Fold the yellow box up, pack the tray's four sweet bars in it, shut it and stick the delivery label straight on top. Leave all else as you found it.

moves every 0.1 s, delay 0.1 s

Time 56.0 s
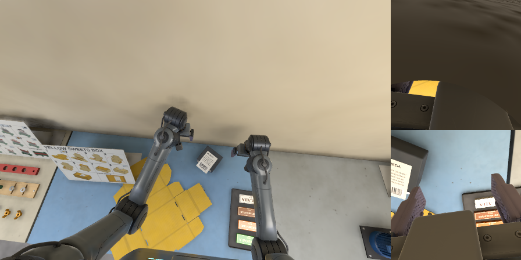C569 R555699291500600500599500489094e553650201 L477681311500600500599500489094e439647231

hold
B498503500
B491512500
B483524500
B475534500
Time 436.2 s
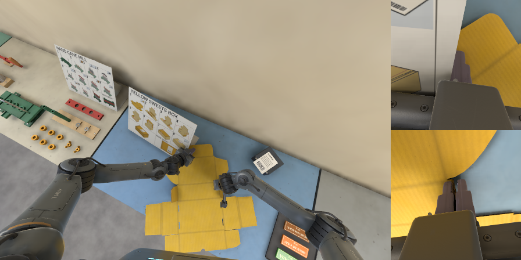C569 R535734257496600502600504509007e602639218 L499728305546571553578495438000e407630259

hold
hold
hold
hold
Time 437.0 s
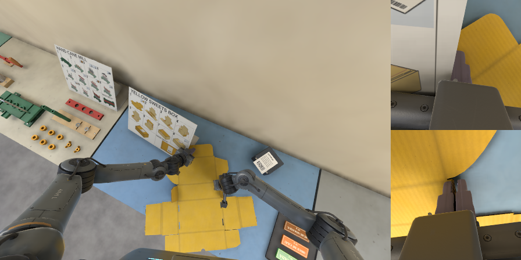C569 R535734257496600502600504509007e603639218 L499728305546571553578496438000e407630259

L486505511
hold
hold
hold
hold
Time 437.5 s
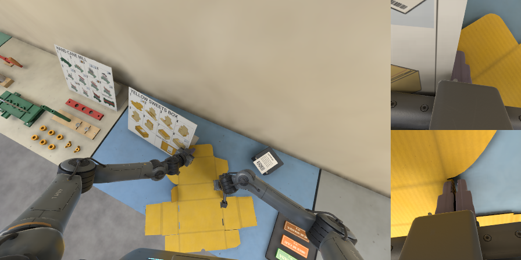C569 R535734257496600502600504509007e602639218 L499728305546571553578495438000e407630259

hold
hold
hold
hold
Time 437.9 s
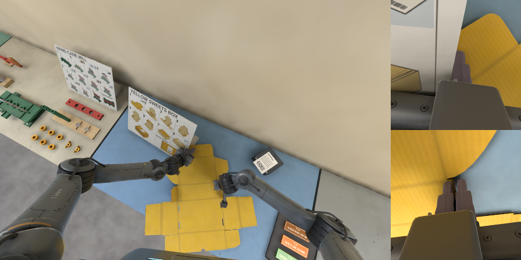C569 R535734257496600502600504509007e602639218 L499728305546571553578495438000e407630259

hold
hold
hold
hold
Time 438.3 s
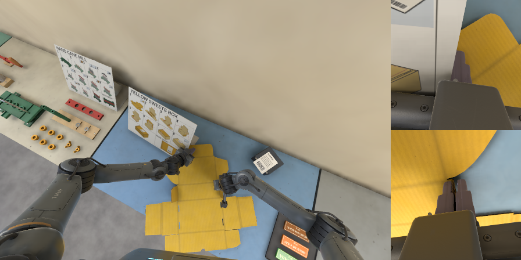C569 R535734257495600502600504509007e603639218 L499728305546571553579496438000e407630259

R516505487
hold
hold
hold
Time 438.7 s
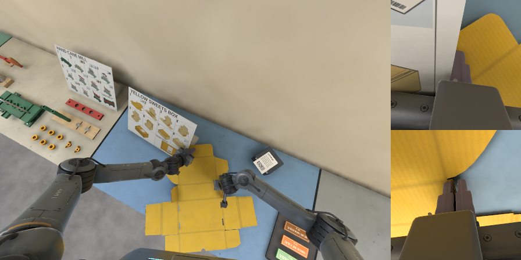C569 R535734257495600502600504509007e603639218 L499728305546571553578495438000e407630259

hold
hold
hold
hold
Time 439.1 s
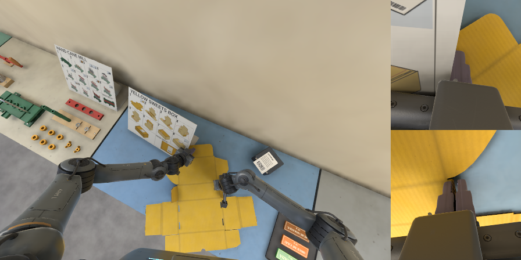C569 R535734257496600502600504509007e603639218 L499728305546571553578495438000e407630259

hold
hold
hold
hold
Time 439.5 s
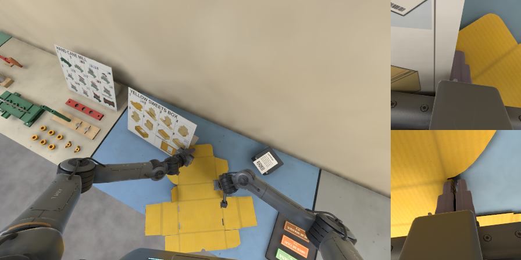C569 R535734257496600502600504509007e602639218 L499728305546571553578495438000e407630259

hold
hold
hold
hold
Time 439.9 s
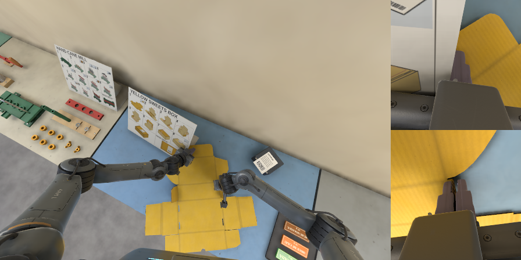C569 R535734257496600502600504509007e603639218 L499728305546571553578496438000e407630259

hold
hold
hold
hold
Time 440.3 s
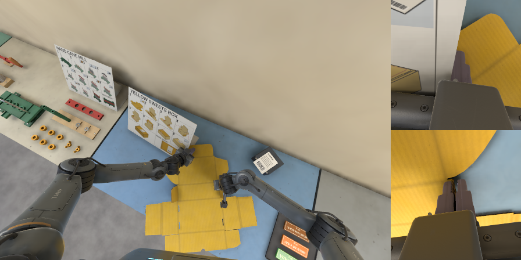C569 R535734257495600502600504509007e603639218 L499728305546571553578495438000e407630259

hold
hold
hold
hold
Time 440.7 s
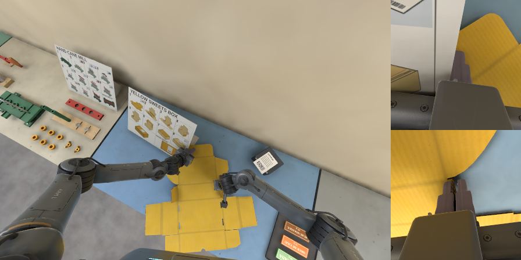C569 R536734257496600502600504509007e603639218 L499728305546571553578495438000e407630259

R516505487
hold
hold
hold
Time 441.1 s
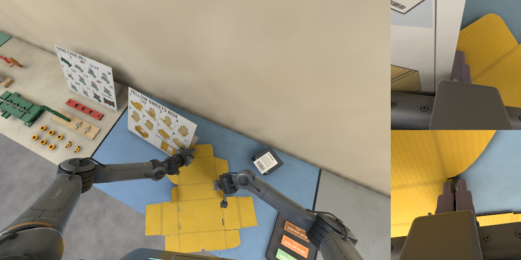C569 R536734257496600502600504509007e603639218 L499728305546571553578495438000e407630259

hold
hold
hold
hold
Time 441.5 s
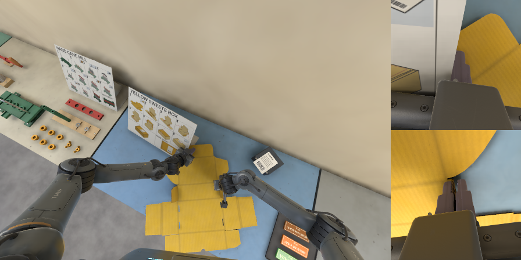C569 R536734257496600502600504509007e603639218 L499728305546571553578496438000e407630259

hold
hold
hold
hold
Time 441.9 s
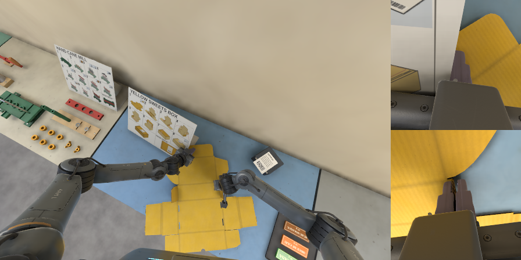C569 R536734257495600502600504509007e603639218 L499728305546571553578495438000e407630259

hold
hold
hold
hold
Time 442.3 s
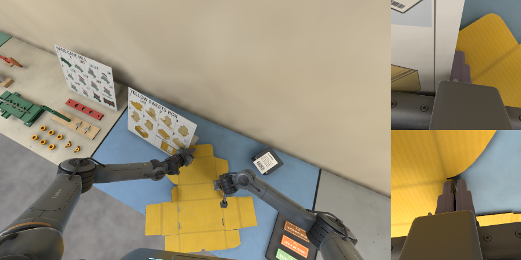C569 R536734257496600502600504509007e603639218 L499728305546571553578495438000e407630259

R516505487
hold
hold
hold
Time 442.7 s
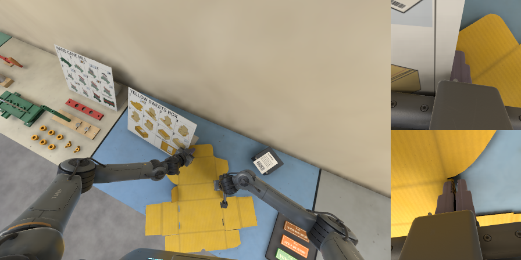C569 R536734257496600502600504509007e603639218 L499728305546571553578496438000e407630259

hold
hold
hold
hold
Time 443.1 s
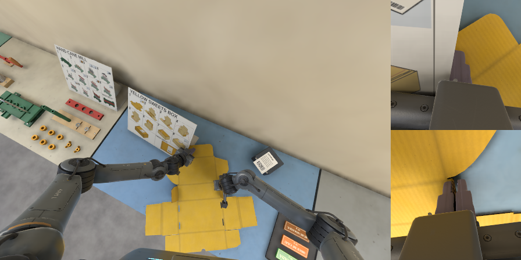C569 R536734256496600502600504509007e603639218 L499728305546571553578496438000e407630259

hold
hold
hold
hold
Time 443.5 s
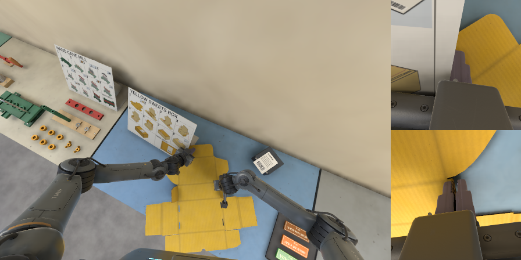C569 R536734256496600502600504509007e603639218 L499728305546571553578496438000e407630259

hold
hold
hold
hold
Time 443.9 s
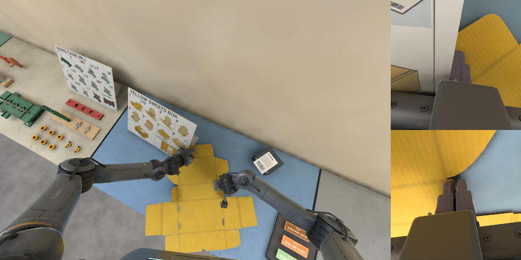C569 R536734256496600502600504509007e603639218 L499728305546571553578496438000e407630259

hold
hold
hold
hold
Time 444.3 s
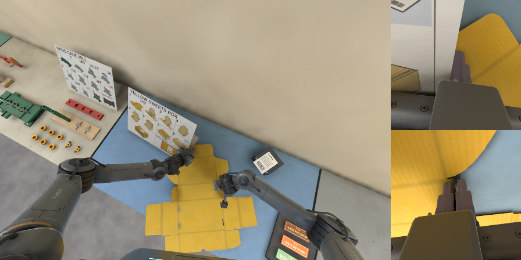C569 R536734256495600502599504509007e603639218 L499728305546571553578495438000e407630259

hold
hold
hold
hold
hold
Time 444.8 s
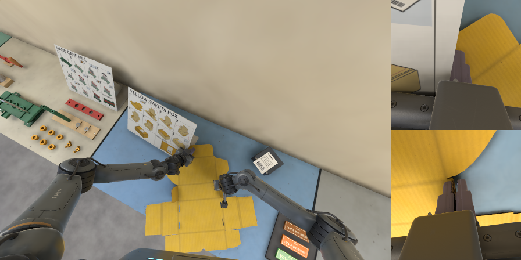C569 R536734256496600502600504509007e603639218 L499728305546571553578495438000e407630259

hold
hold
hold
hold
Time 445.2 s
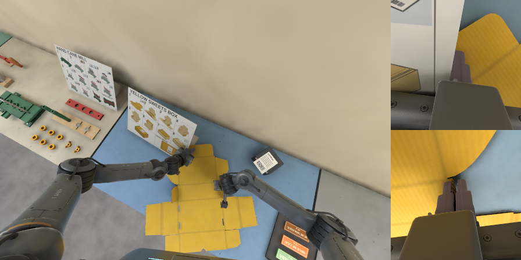C569 R536734256496600502600504509007e603639218 L499728305546571553578495438000e407630259

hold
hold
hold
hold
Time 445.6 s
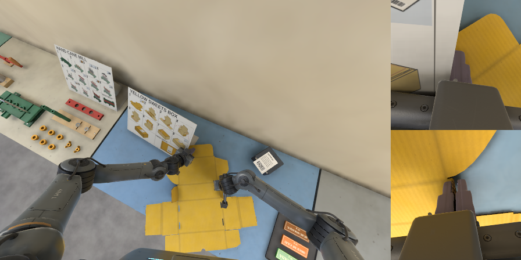C569 R536734256495600502599504509007e603639218 L499728305546571553578495438000e407630259

R516505488
hold
hold
hold
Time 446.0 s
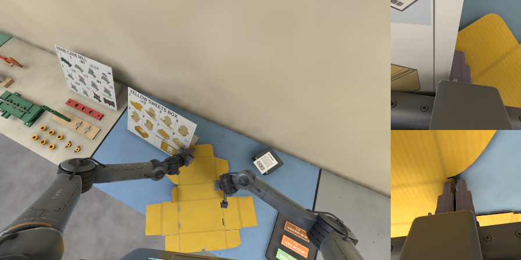C569 R536734256495600502599504509007e603639218 L499728305546571553578495438000e407630259

hold
hold
R516506487
hold
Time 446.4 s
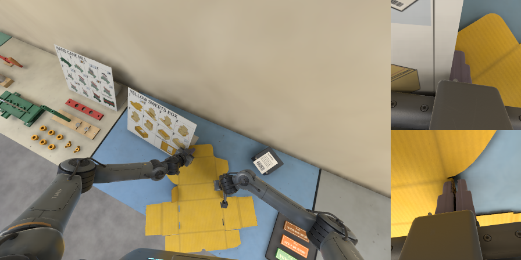C569 R536734256496600502599504509007e603639218 L499728305546571553578495438000e407630259

hold
hold
hold
hold
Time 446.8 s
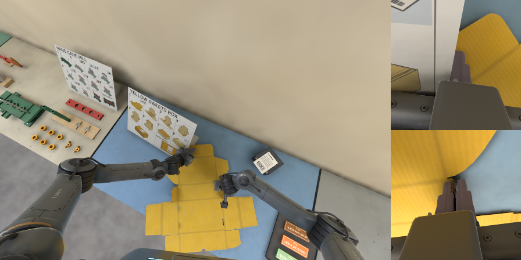C569 R536734256495600502599504509007e603639218 L499728305546571553578495438000e407630259

R516506487
L485505511
hold
hold
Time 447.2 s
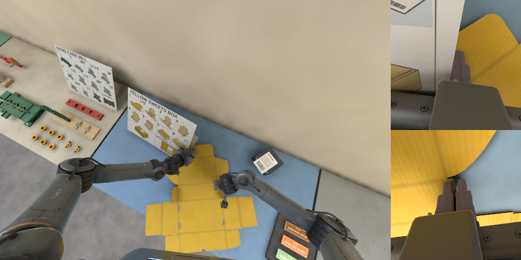C569 R536734256496600502599504509007e603639218 L499728305546571553578495438000e407630259

hold
hold
hold
hold
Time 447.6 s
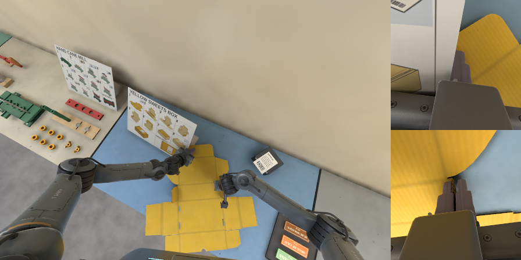C569 R536734256496600502599504509007e603639218 L499728305546571553578495438000e407630259

hold
hold
hold
hold
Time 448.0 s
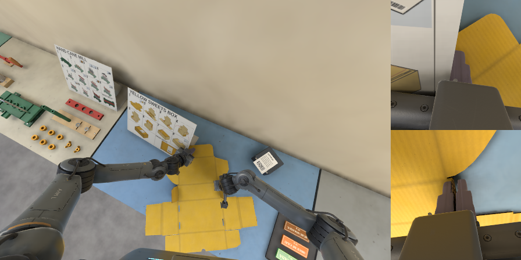C569 R536734256496600502599504509007e603639218 L499728305546571553578495438000e407630259

hold
hold
hold
hold
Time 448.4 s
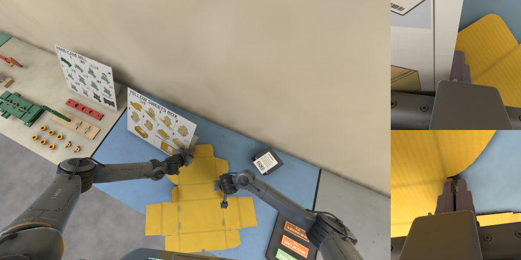C569 R536734256496600502599504509007e603639218 L498728305546571553578495438000e407630259

hold
hold
R517505488499500495500
hold
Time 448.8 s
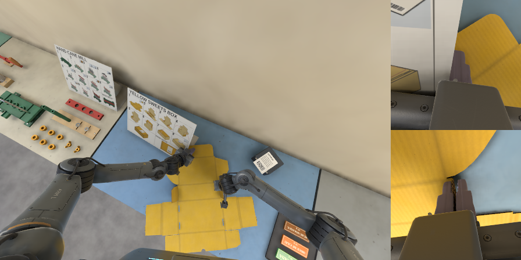C569 R536734256496600502599504509008e603639218 L498728305546571553578495438000e407630259

hold
hold
hold
hold
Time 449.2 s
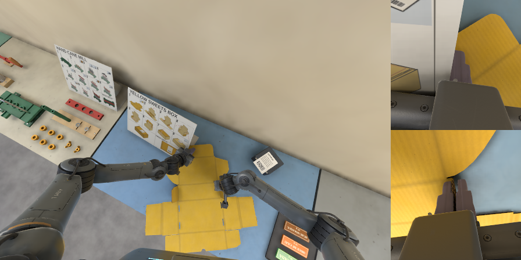C569 R536734256495600502599505509008e603638218 L499728305546571553578495438000e407630259

hold
hold
hold
hold
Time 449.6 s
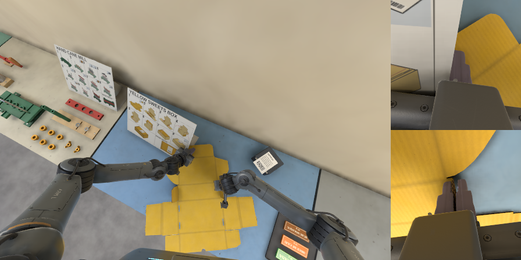C569 R536734256496600502600504509008e603639218 L498728305546571553578495438000e407630259

hold
R516505487
hold
hold
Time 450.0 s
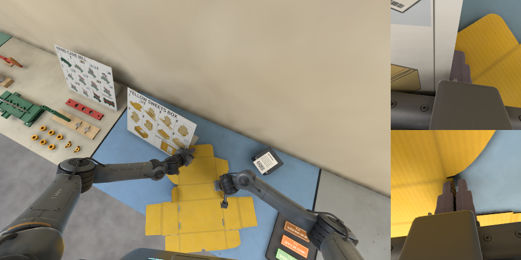C569 R536734256496600502600504509008e603639218 L498728305546571553578495438000e407630259

hold
hold
hold
hold
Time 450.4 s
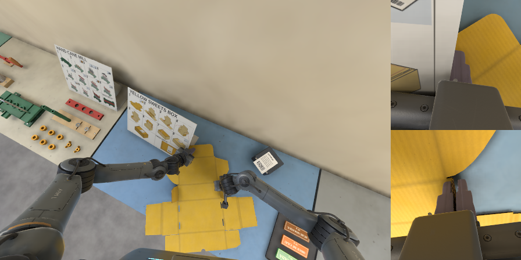C569 R536734256495600502599505509008e604638217 L499728305546571553578495438000e407630259

hold
hold
hold
hold
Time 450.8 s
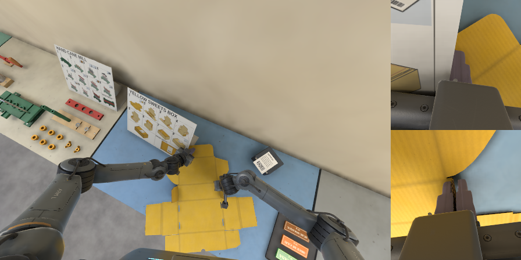C569 R536734256495600502599505509008e603639217 L498728305546571553578495438000e407630259

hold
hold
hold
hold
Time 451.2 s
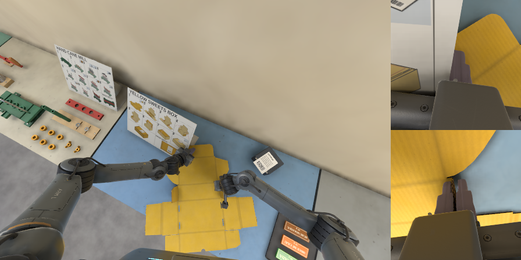C569 R536734256495600502599505509008e603638217 L499728305546571553578495438000e407630259

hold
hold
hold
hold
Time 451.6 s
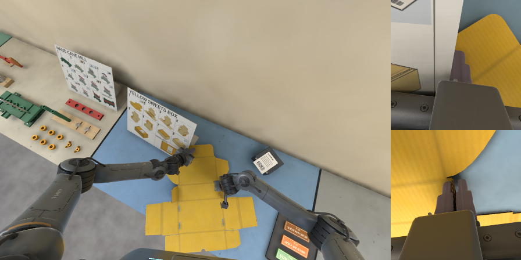C569 R536734256495600502599505509008e603638217 L499728305546571553578495438000e407630259

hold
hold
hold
R517505488
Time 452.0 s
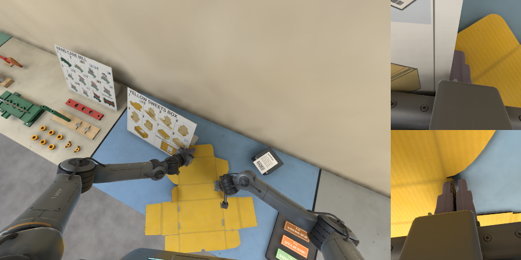C569 R536734256495600502599505509008e603638217 L499728305546571553578495438000e407630259

hold
hold
hold
hold
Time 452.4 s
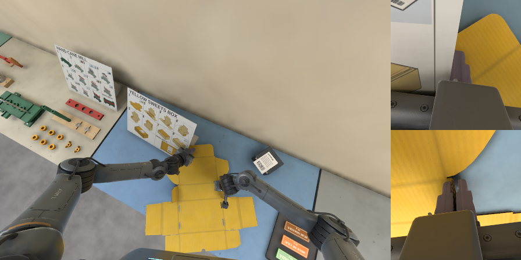C569 R536734256495600502599505509008e604638217 L499728305546571553578495438000e407630259

hold
hold
hold
hold
hold
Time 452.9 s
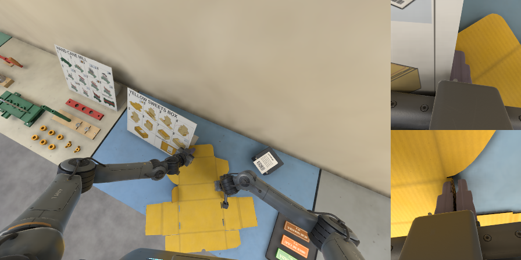C569 R536734256495600502599505509008e604638217 L499728305546571553578495438000e407630259

hold
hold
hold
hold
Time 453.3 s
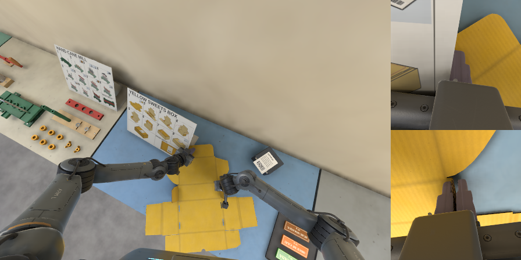C569 R536734256495600502599505509008e604638217 L499728305546571553578495438000e407630259

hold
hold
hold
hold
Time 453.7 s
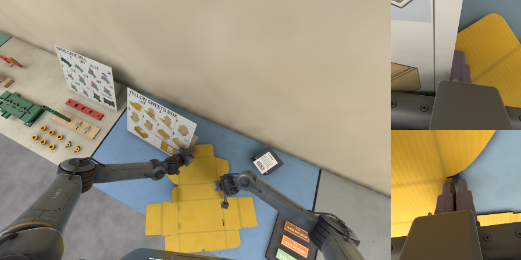C569 R536734256495600502599505509008e604638217 L499728305546571553578495438000e407630259

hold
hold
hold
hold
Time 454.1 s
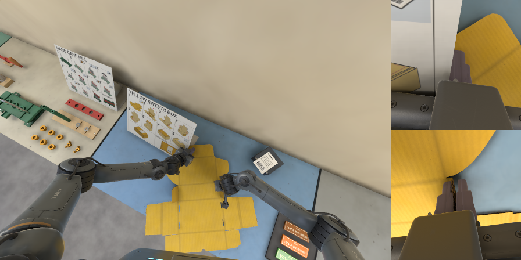C569 R536734256495600502599504509008e604638217 L499728305546571553578495438000e407630259

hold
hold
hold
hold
R516505488
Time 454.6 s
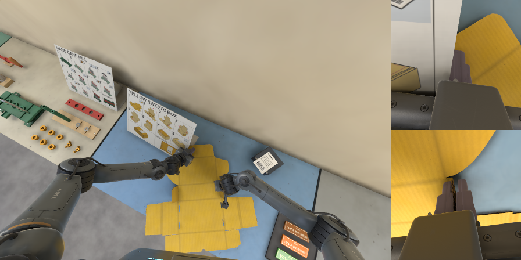C569 R536734256495600502599504509008e603638217 L498728305546571553578495438000e407630259

hold
hold
hold
hold
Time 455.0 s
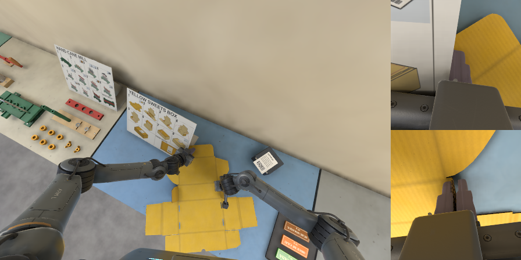C569 R536734256495600502599504509008e604638217 L499728305546571553578495438000e407630259

R516505488499501495500
hold
hold
R516505488
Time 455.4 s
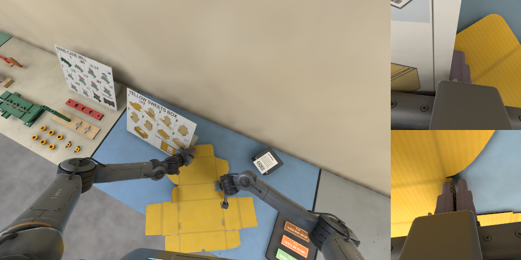C569 R536734256495600502600505509008e604638217 L499728305546571553578495438000e407630259

hold
hold
hold
hold
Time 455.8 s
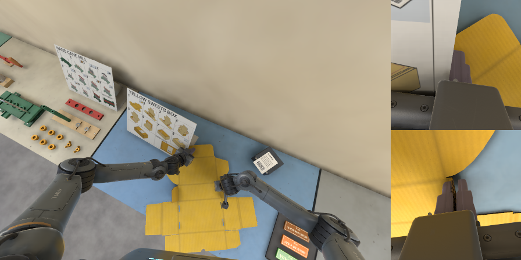C569 R536734256495600502600505509008e604638217 L499728305546571553578495438000e407630259

R516505488
hold
hold
hold
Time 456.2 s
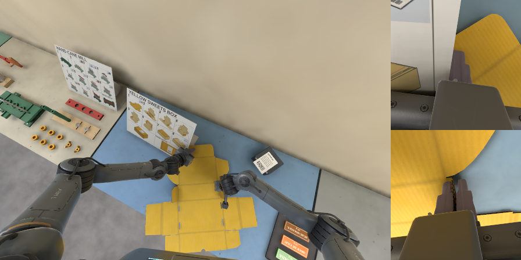C569 R536734256495600502600505509008e604638217 L499728305546571553578495438000e407630259

hold
hold
hold
hold
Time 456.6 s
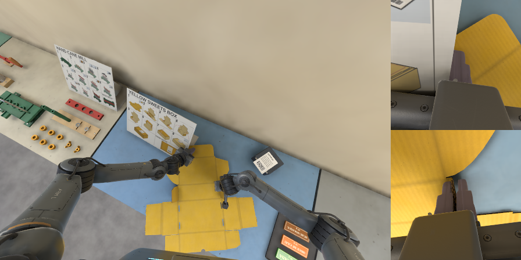C569 R536734256495600502600505509008e604638217 L499728305546571553578495438000e407630259

hold
hold
hold
hold
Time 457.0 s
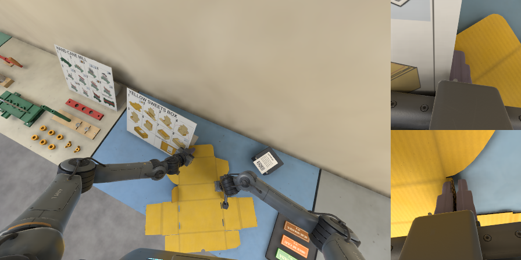C569 R536734256495600502600505509008e604638217 L499728305546571553578495438000e407630259

hold
hold
hold
R516505488
